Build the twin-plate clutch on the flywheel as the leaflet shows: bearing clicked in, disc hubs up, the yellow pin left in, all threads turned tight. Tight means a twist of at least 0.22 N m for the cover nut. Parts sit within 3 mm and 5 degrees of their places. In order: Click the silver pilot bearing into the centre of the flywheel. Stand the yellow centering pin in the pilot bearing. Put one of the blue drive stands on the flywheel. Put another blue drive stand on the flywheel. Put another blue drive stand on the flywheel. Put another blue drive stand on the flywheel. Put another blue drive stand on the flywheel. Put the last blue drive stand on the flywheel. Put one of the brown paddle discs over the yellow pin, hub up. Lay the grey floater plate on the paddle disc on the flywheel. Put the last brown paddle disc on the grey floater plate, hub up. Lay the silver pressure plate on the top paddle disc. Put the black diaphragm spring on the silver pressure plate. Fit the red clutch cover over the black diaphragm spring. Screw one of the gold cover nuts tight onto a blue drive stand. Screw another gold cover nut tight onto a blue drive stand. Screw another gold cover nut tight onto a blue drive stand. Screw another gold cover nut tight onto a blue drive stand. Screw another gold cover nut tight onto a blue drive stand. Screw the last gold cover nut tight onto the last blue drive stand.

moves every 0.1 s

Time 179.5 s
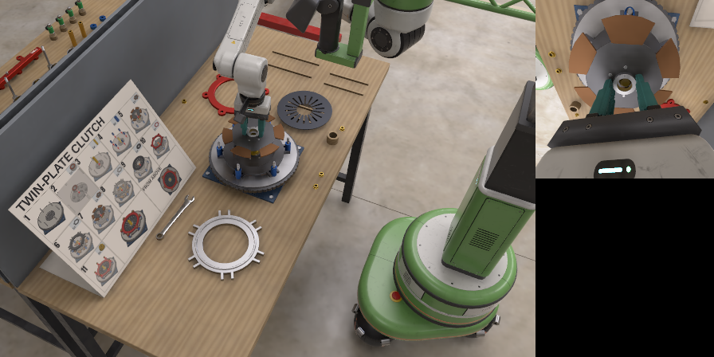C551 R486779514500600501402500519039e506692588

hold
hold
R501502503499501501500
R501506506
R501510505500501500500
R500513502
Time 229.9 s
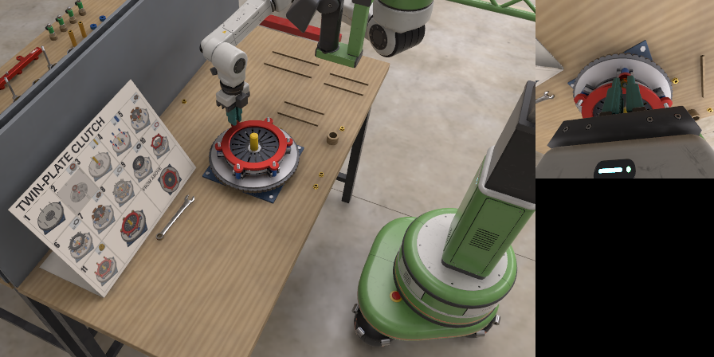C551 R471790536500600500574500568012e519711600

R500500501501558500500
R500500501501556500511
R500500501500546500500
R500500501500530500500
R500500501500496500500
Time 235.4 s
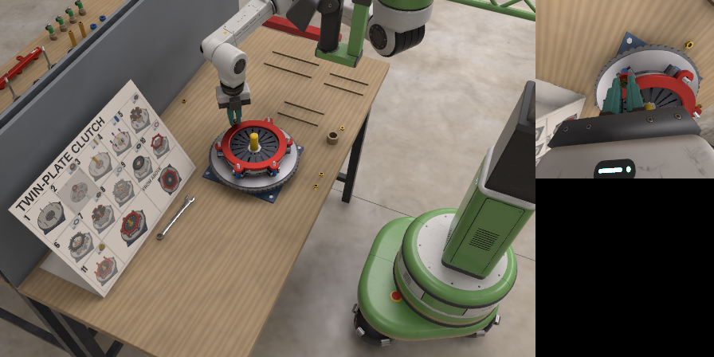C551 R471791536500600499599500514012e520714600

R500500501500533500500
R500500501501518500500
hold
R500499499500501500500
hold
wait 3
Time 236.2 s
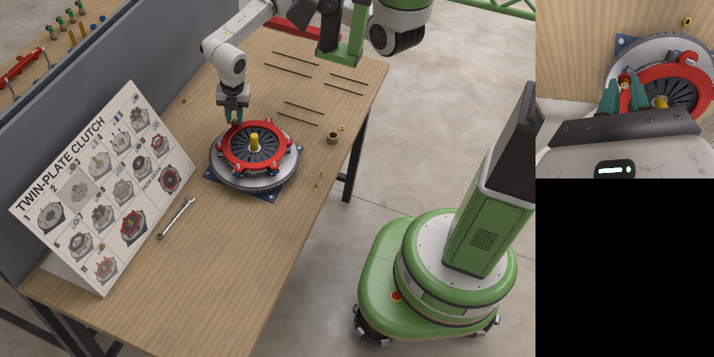C551 R471790536500600500600500491023e521715600

R500500500500477500500
R500500500500453500500
R500500500500443500500
R501499500500442500500
R500499500500442500500
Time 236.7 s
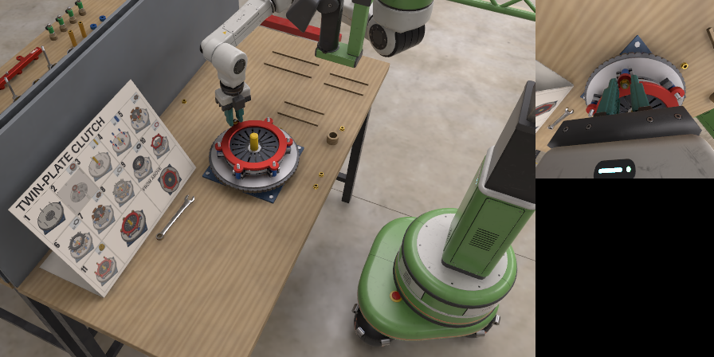C551 R471791536500600500580500560023e519712600

R500499500500442500500
R500500499500442500500
R500500500500442500500
R500500500500442500500
R500499500500443500500
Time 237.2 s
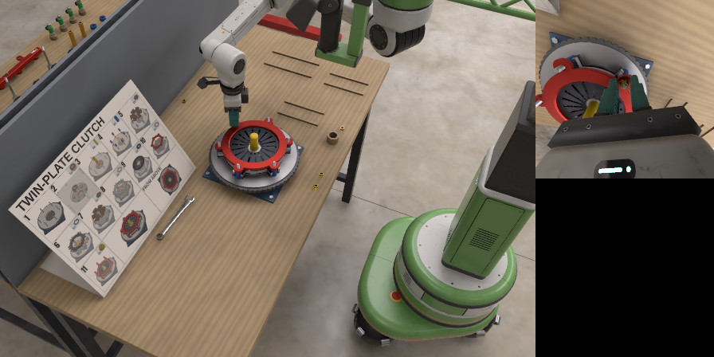C551 R471791536500600500487500599023e518707599

R501499500500443500500
R501500500500442500500
R500500500500442500500
R500499500500442500500
R500499500500442500500
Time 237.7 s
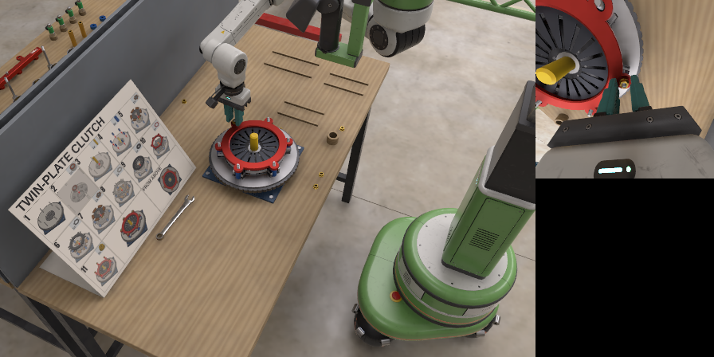C551 R471790536500600501408500539023e517703599

R500500500500442500500e500499500
R500500500500442500500
R500500500500442500500
R500499500500442500500
R500499500500442500500
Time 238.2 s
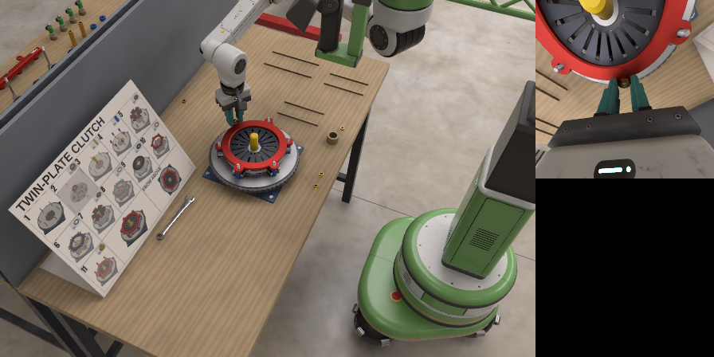C551 R471791536500600500420500439023e516702599

R500500500500442500500
R501500500500443500500
R501500500500443500500
R500499500500444500477
R500500500500453500500
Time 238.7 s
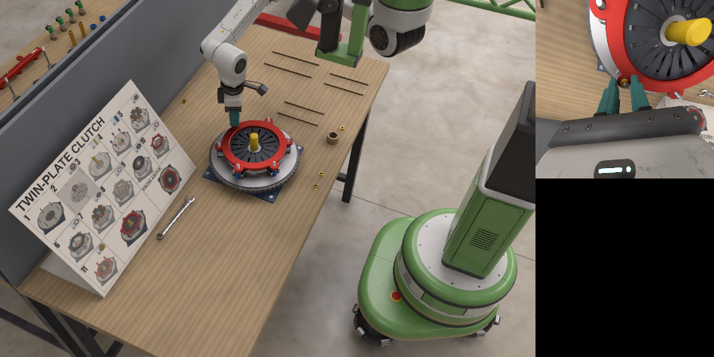C551 R471791536500600499511500401023e516700598

R500500500500470500500
R500500500500505500500
R500499500501538500500
R500499500500555500500
R500499500500558500500
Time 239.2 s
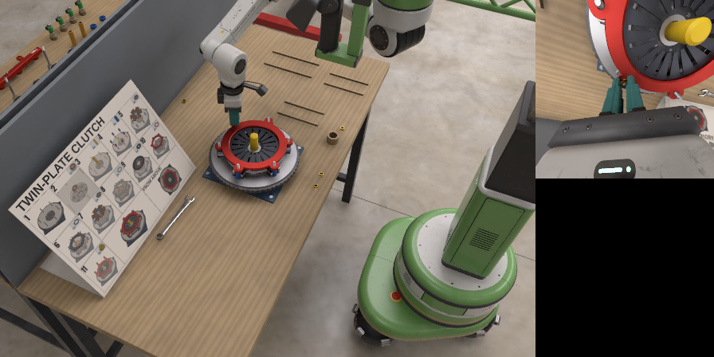C551 R471791536500600500491500400012e516700598

R500499500500558500500
R500499500500558500500
R500499500500558500500
R500499500500558500500e503510502
R500499500500558500500
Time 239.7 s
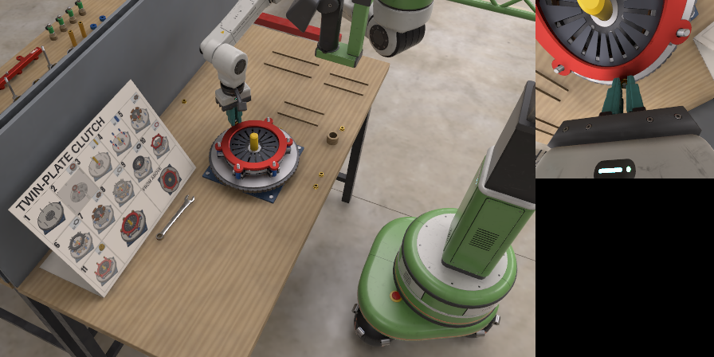C551 R471791536500600500409500458012e516702598

R500499501500558500500
R500499500500558500500
R500499500500558500500
R500499500500558500500
R500499500500557501500
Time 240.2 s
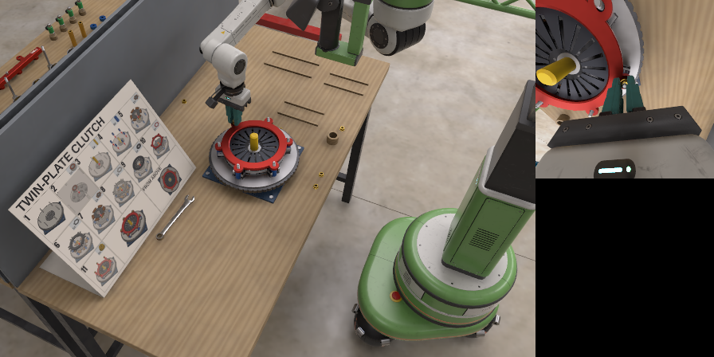C551 R471791536500600500419500558012e517705599

R500499500500557501500
R500499501500558500500
R500499501500558500500
R500499501500558500500
R500499500500558500500
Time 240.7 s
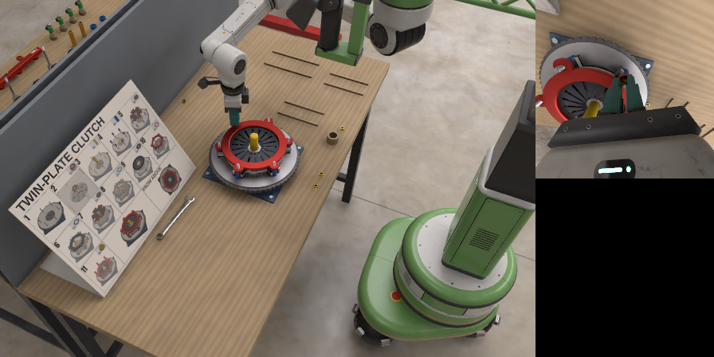C551 R471791536500600500509500600012e518708600

R500499500500558500500
R500499501500558500500
R500499501500558500500
R500499501500558500500
R500499501500556500511
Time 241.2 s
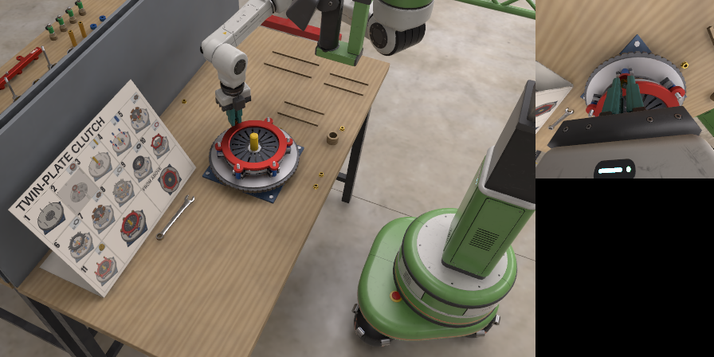C551 R471791536500600500591500542012e520713600

R500499501500546500500
R500499501500530500500
R500499501500495500500
R500500500500462499500
R500500499500446499500
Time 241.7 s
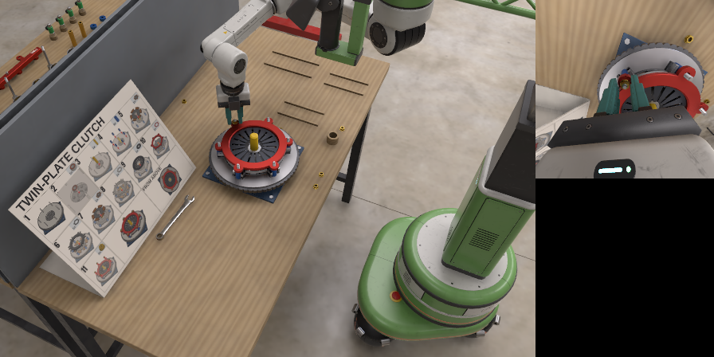C551 R471791537500600500597500523023e520713600

R500500499500442500500
R501500500500442501500
R501499500500442500500
R500499500500442500500
R500500500500442500500e498494500
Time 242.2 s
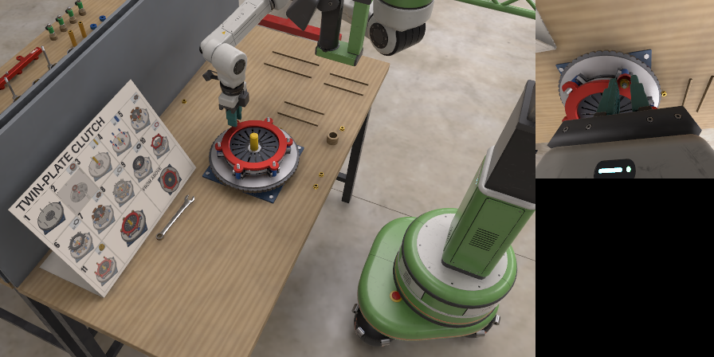C551 R471791536500600500529500596023e518708599

R500500500500442500500
R501499499500442500500
R500498500500442500500
R500500500500442500500
R500500500500443500500
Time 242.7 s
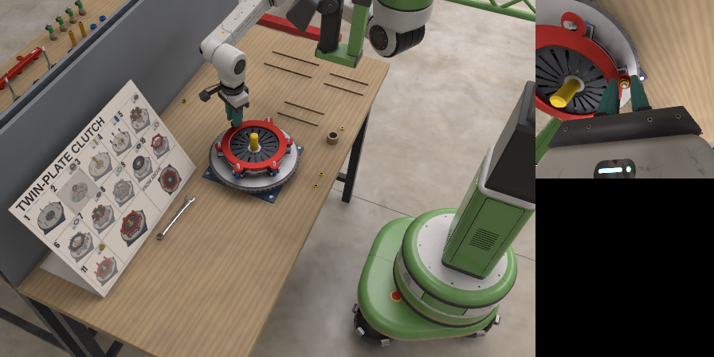C551 R471791536500600501431500573023e517705599

R500500500500443500500
R500500500500442500500
R500500500500442500500
R500499500500442500500
R500499500500442500500
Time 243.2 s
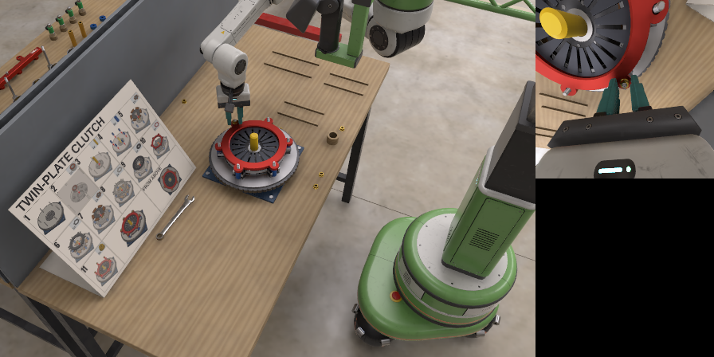C551 R471791536499600500403500477023e516702598

R500500500500442500500
R500500500500442500500e501500501
R500500500500442500500
R501500500500442500500
R501500500500442500500
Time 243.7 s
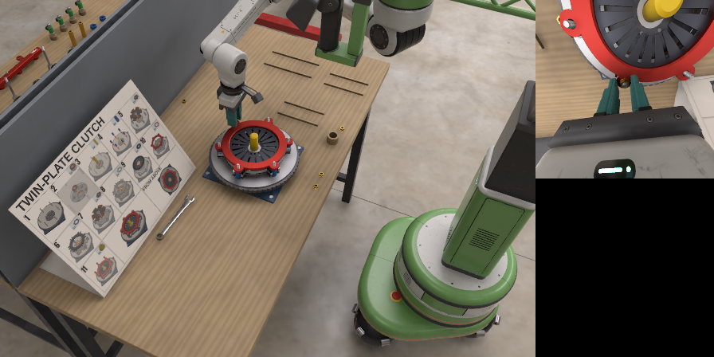C551 R471791536499600500471499404023e516701598

R500499500500444500477
R500499500500454500500
R500499500501467500500
R500500500501482500500
R500500500500493500500
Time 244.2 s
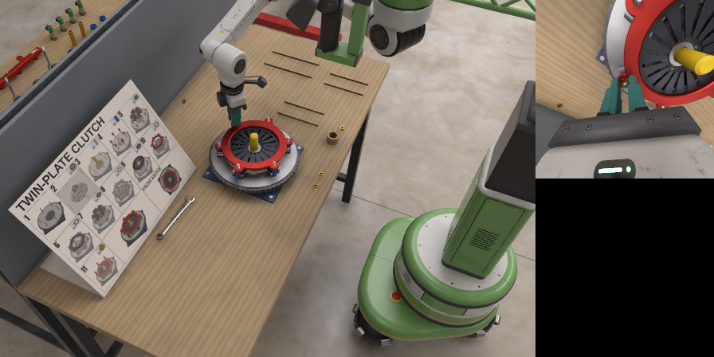C551 R471791536500600500541500409013e515699598

hold
hold
hold
hold
R500500501500524500500
R500500501500547500500
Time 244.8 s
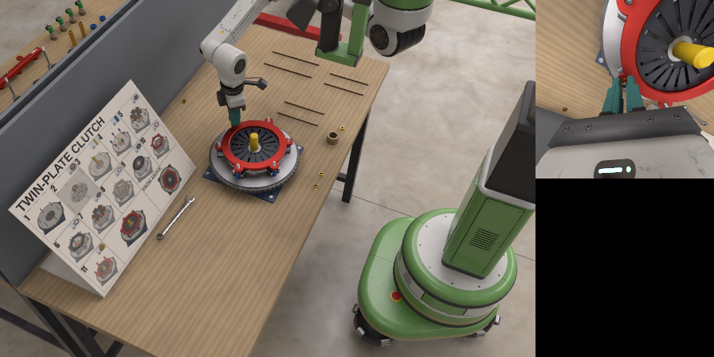C551 R471791536500600499522499402012e516699598

R500500501500558500500
R500500500500558500500
R500500500500559500500
R500500500500559500500e503507503
R500500500500558500500
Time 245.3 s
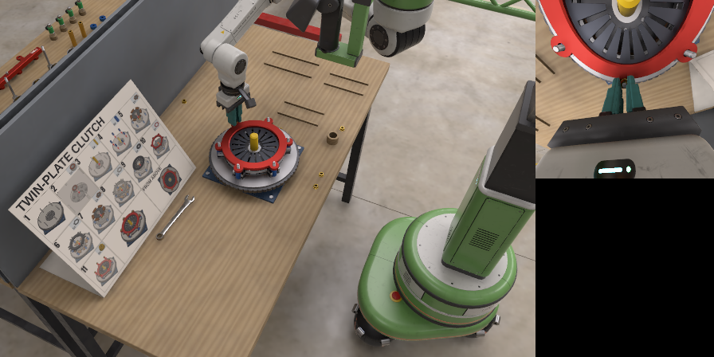C551 R471791536500600500426500433012e516701598

R500500500500558500500
R500500500500558500500
R500500500500558500500
R500500500500558500500
R500500500500558500500
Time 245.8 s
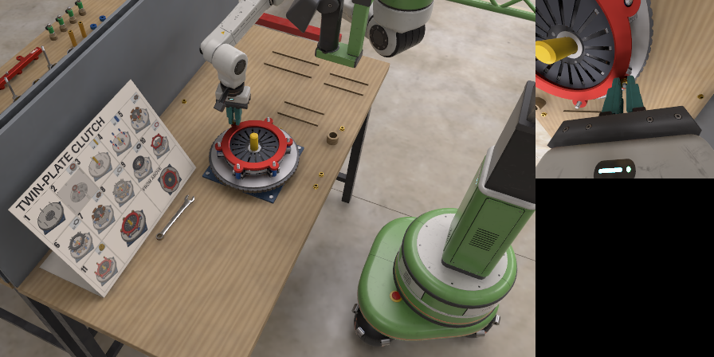C551 R471791536500600501405500530012e517703599

R500500500500557500500
R499500500500557501500
R499500500500558501500
R499500500500558501500
R499500500500558501500
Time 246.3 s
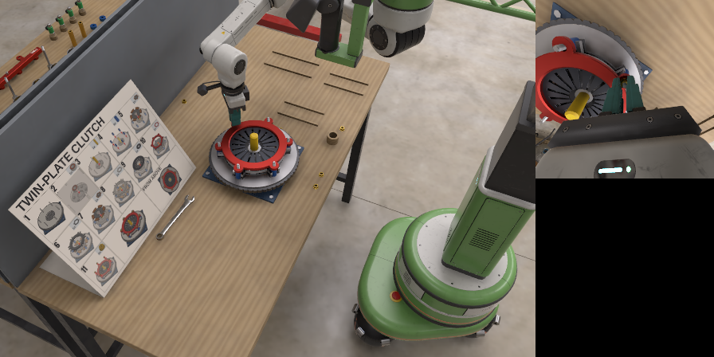C551 R471791536500600500478500598012e517706599

R499500500500558501500
R499500501500558500500e504511502
R499500501500558500500
R499500501500558500500
R499500501501558500500
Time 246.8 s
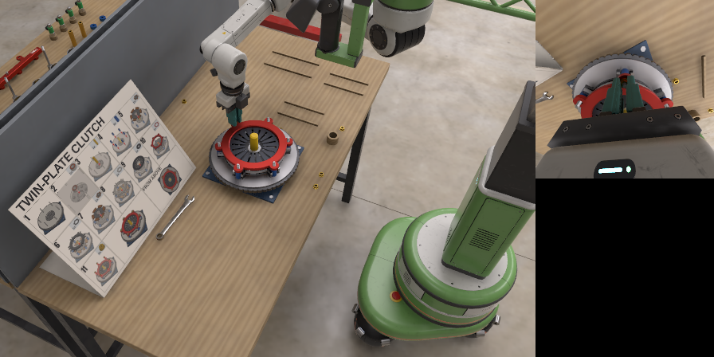C551 R471791536501600500574500568012e519711600

R499500501501558500500
R499500501501556500511
R500500501501546500500
R500500501500530500500
R500500500500495500500
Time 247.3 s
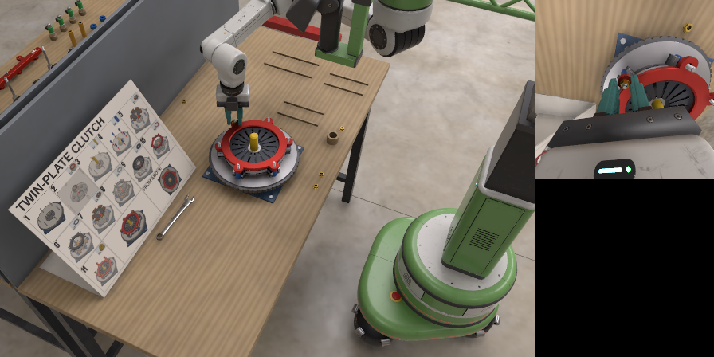C551 R471791536500600499600500499023e520714600

R500499500500462500500
R500499500500445500500
R500500500500442500500
R500500500500442500500
R500500500500442501500
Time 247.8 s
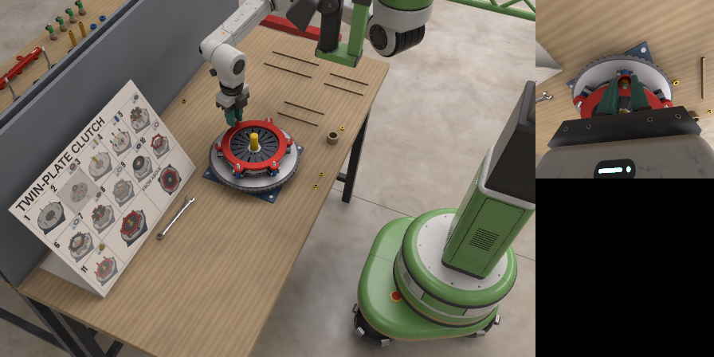C551 R471791536501600500557500582023e518710600

R501500500500442501500
R501499500500442500500
R500499500500443500500
R500499500500443500500
R500500500500442500500
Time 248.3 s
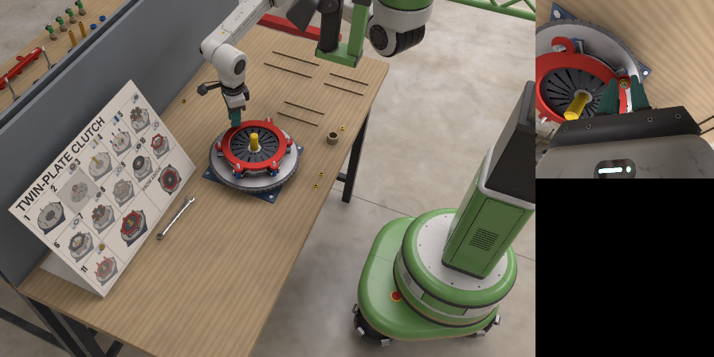C551 R471791536500600500458500591023e517706599

R500500500500442500500e499498499
R500500500500442500500
R500499500500442500500
R500500499500442500500
R500500500500442500500
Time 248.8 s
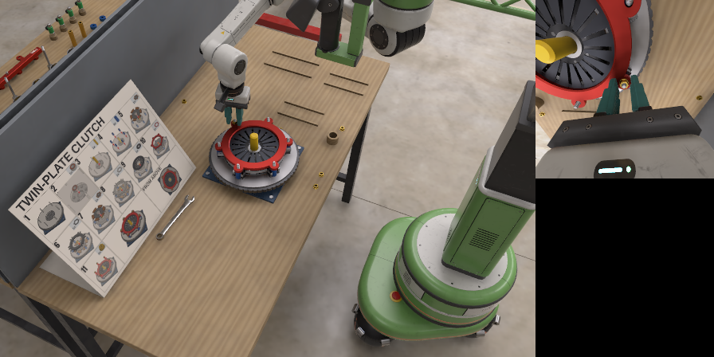C551 R471791536500600500400500508023e516703599

R501500500500442500500
R501499500500442500500
R500499499500442500500
R500499500500443500500
R500500501500443500500
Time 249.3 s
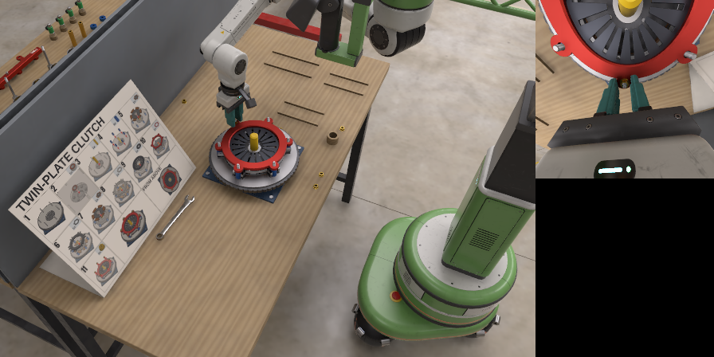C551 R471791536499600500443500418023e516700598

R500500500500442500500e500500500
R500500500500442500500
R500499500500444500477
R500499500500454500500
R500500499500466500500
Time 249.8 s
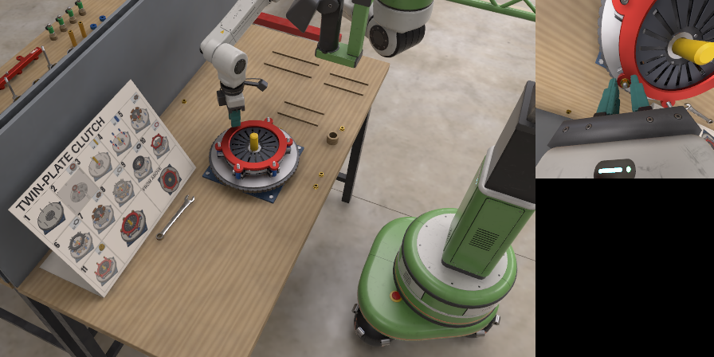C551 R471791536500600499532499405020e516700598

R500500500500481500500
hold
hold
hold
hold
hold
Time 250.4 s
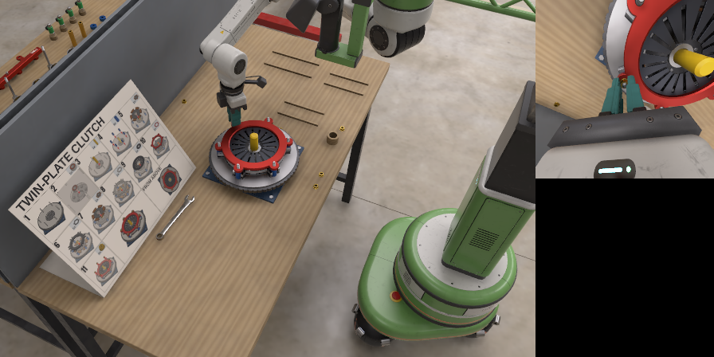C551 R471791536500600499542499409013e515699598

R500499501501523500500
R500499501501547500500
R500499501500558500500
R500499500500559500500
R500499500500559500500
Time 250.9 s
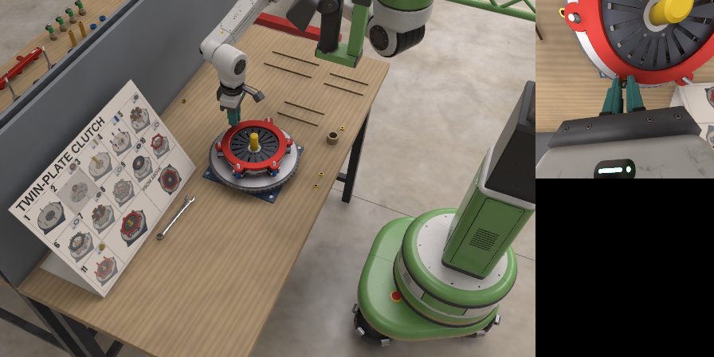C551 R471791536500600500460500408012e516700598

R500499500500558500500
R500499500500558500500e503506503
R500499500500558500500
R500499500500558500500
R500499500500558500500
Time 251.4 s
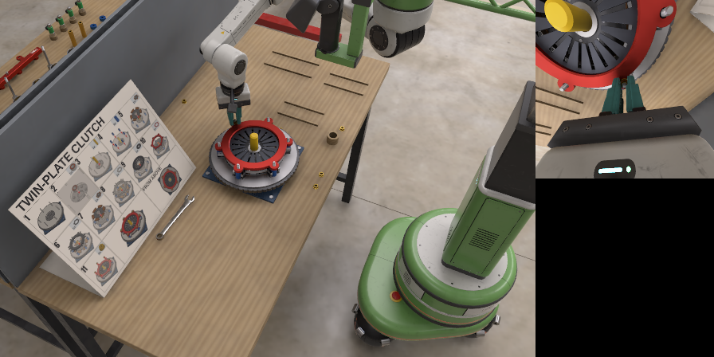C551 R471791536500600500401500489012e516703598

R500499500500558500500
R500499500500558500500
R500499500500558501500
R499499500500558501500
R499499500500558500500
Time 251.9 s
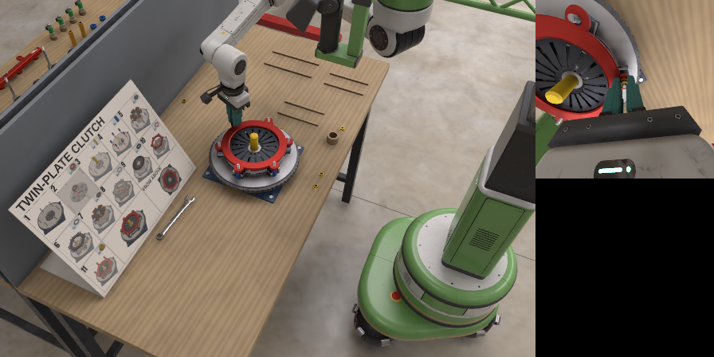C551 R471791536500600500441500580012e517705599

R499499500500558500500e503508502
R499499500500558501500
R499499500500557501500
R499499500500553500500
R499499501500548500500
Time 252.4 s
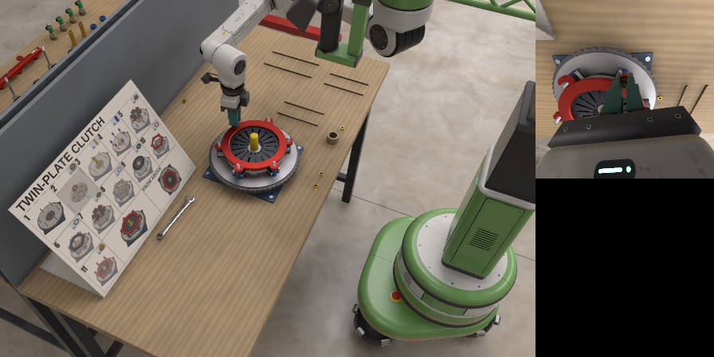C551 R471791536501600500535500593012e518708600

R499499501500546500500
R499499501501546500500
R499499501501546500500
R499499501501544500500
R500500500500493500500
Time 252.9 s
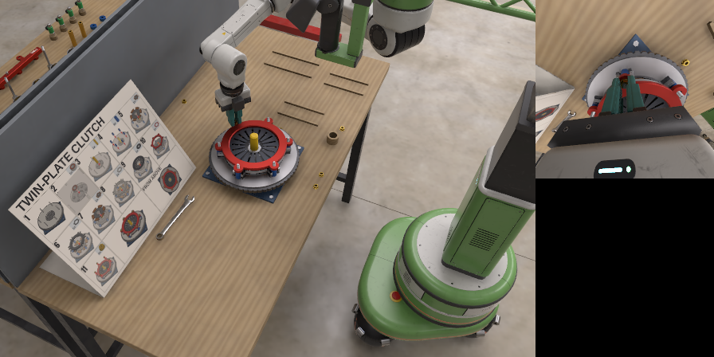C551 R471791536501600500589499546013e519711600

hold
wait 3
R501500499500499500516
hold
hold
hold
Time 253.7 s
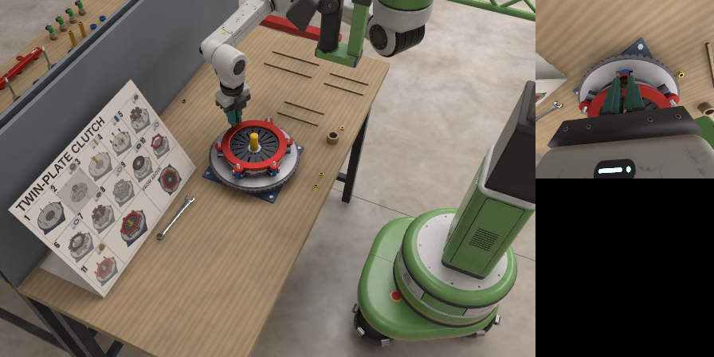C551 R471791536501600500577500564014e519710600

hold
hold
hold
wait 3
R500488501
R499477502500497500500
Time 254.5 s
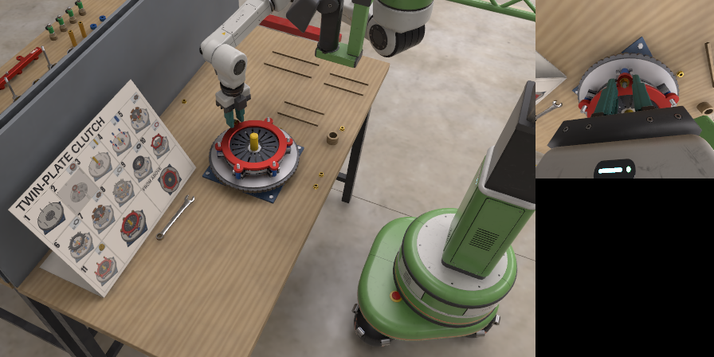C551 R471790536501600500576499565028e519709600

R495475506500488501500
R490482510501478502500
R486493515502470502500
R485503516502466502500
R484508517502464502500
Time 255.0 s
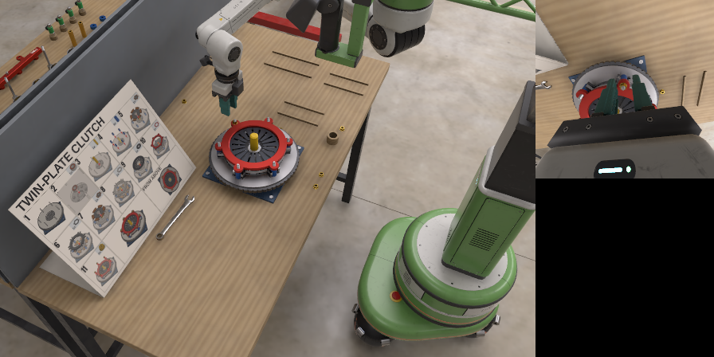C551 R466783542498600502544500590028e520704601

R484508517503464503500
R484508518503464503500
R484507518504464502500
R484507518504464502500
R484508517504464502500
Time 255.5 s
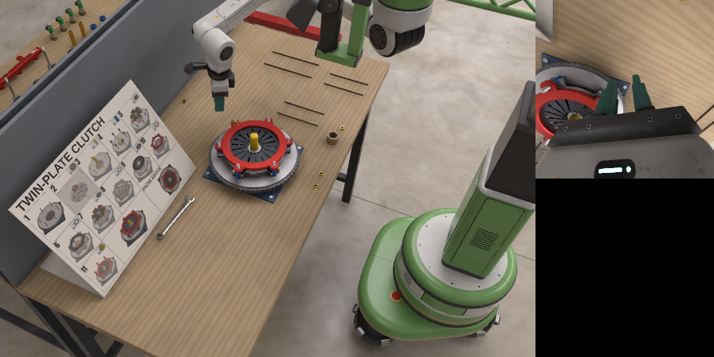C551 R457787551492600504480494598028e520703601

R485508517505464501500
R484507517506464501500
R484507517506464501500
R484508517506464501500
R484508517506464501500
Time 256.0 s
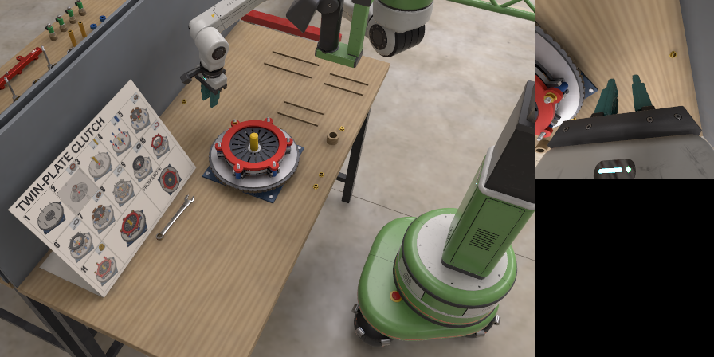C551 R449792560487599507425486565028e519704601

R484507517506465501500
R485507517507465500500
R485508517508464500500
R484508517508464500500
R484507518508465500500
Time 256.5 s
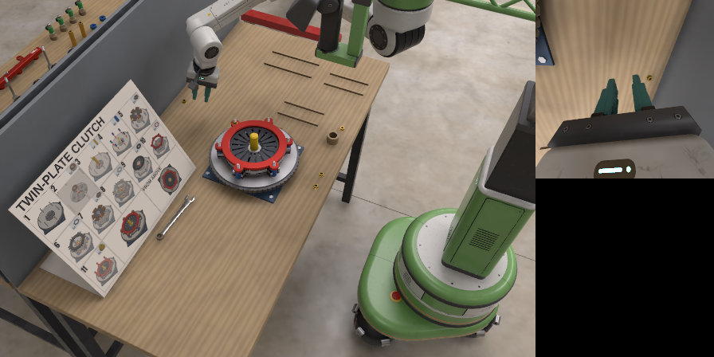C551 R441796569482598509402481505028e518706600

R484507517509465500500
R485508517509465500500
R485508517509465499500
R484507517510465499500
R484507517510466499500
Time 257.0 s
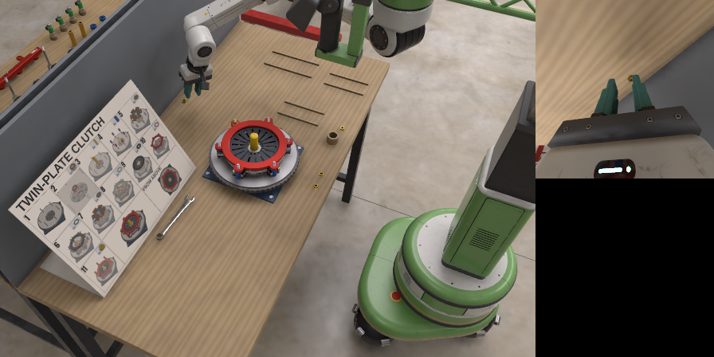C551 R432800578476596512419487443028e516709598

R485508517510467499500
R487509515509471499500
R489510511508476499500
R492510507506484500500
R495509504504490500500
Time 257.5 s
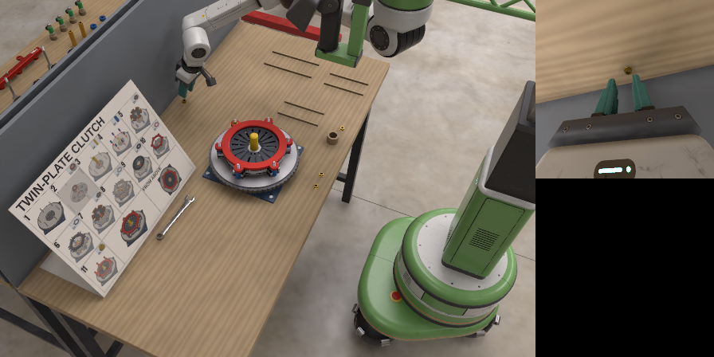C551 R426805585472595513454499411028e514713595

R497505502
hold
R500500500500500500500
hold
hold
R498507496
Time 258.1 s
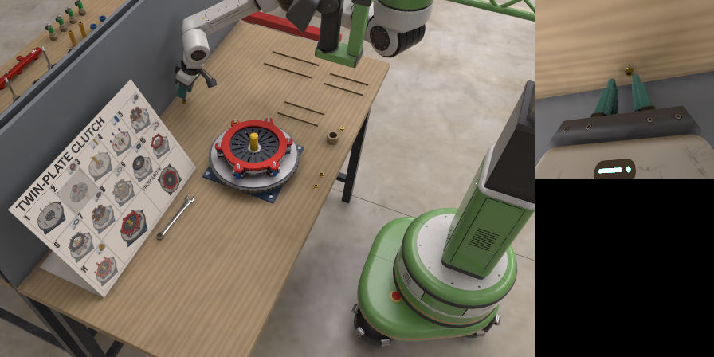C551 R425807585472595514457501410028e514714595

R496515493499502500500
R497517493
R499512498
R501507499
hold
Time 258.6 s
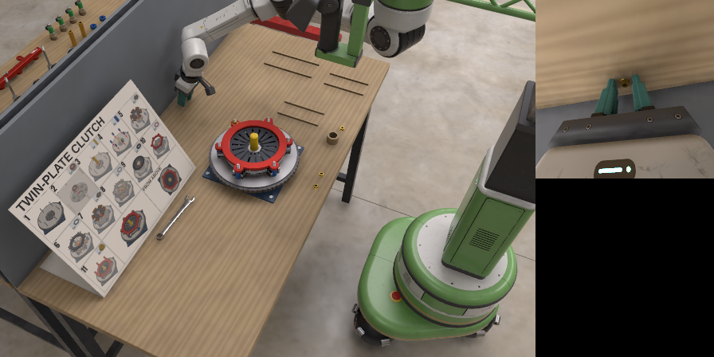C551 R424814583472595514456500410028e512719592

hold
R500499500500500500472
hold
hold
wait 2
R500500500
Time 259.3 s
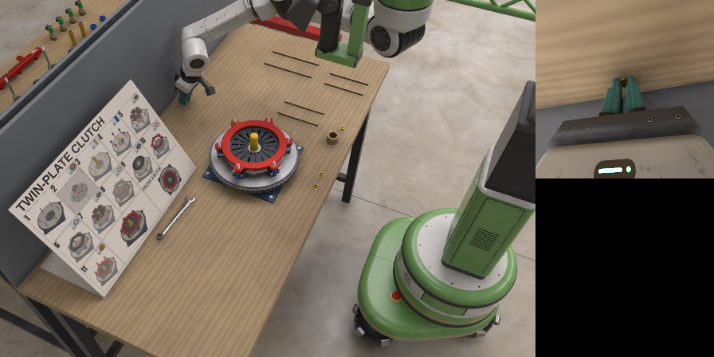C551 R424814583472595514456500410012e512719592

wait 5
R500500499
hold
hold
hold
R505491496500498500500
R510481490500495500500
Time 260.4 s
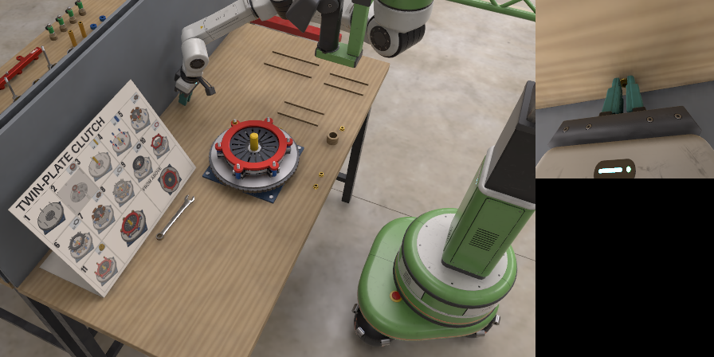C551 R425813582472595513457500410012e512718592

R516474478500490499500
R521475466500486498500
R523477456500483498500
R524480453499481498500
R524482450499481498500
